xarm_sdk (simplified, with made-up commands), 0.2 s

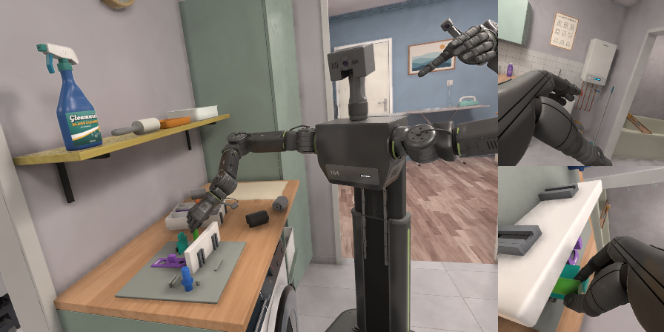R 560 -389 84, 24 -59 -77, 93 38 0, 8, tips 13 22 105, 13 49 106, 5 37 57, -8 34 51, -17 33 47. L 413 329 543, 74 -54 -40, -67 -66 -34, 81, tips 13 10 103, 18 -89 104, 3 -89 105, -11 -90 102, -24 -88 86. Base. Camera 1039 483 521, -65 -72 -23, -72 69 -12
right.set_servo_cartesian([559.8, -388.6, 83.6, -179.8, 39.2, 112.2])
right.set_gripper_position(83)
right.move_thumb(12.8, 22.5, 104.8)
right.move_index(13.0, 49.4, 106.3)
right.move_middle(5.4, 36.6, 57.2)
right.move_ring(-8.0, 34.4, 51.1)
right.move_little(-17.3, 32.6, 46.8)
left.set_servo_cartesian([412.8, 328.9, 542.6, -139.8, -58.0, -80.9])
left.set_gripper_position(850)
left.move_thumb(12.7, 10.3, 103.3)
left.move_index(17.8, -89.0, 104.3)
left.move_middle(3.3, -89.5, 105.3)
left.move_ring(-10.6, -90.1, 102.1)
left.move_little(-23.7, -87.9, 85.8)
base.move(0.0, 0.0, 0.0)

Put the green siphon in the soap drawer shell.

right.set_servo_cartesian([553.1, -401.1, 125.4, -179.8, 39.2, 112.5])
right.set_gripper_position(0)
right.move_thumb(13.0, 31.0, 102.7)
right.move_index(14.3, 40.9, 103.9)
right.move_middle(5.4, 36.6, 57.3)
right.move_ring(-8.1, 34.7, 50.6)
right.move_little(-17.3, 33.6, 45.9)
left.set_servo_cartesian([412.5, 329.0, 542.7, -139.7, -58.0, -81.0])
base.move(-0.2, 0.0, 0.0)
